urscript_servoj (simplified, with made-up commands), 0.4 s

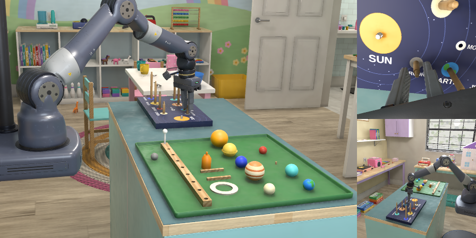R joints -26 56 57 0 62 0, 605 264 56, 8 4 -100, -43 90 0, 23. Torso joints 447. Base. Camera 104 -1400 523, 26 92 -29, 97 -26 3
servoj([-0.4496, 0.9688, 0.9867, 0.0039, 1.0905, -0.0013])
rq_move(201)
set_torso([0.447])
set_base([0.000, 0.000, 0.0000])

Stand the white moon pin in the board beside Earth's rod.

servoj([-0.4122, 0.8503, 1.1059, 0.0043, 1.0899, -0.0129])
